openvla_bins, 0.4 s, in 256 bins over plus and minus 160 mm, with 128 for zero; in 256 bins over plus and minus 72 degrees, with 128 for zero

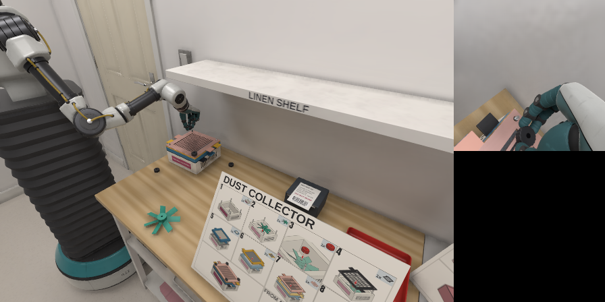R -182 -117 1090, 1 84 55, 36 -52 78, 17, tips 15 32 123, 24 63 125, 7 65 124, -10 42 56, -22 42 51. Base. Camera 647, -1 -83 -55

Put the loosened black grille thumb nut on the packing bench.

124 148 94 128 130 130 5 128 128 128 128 128 128 128 128 128 128 128 128 128 128 128 128 128 128
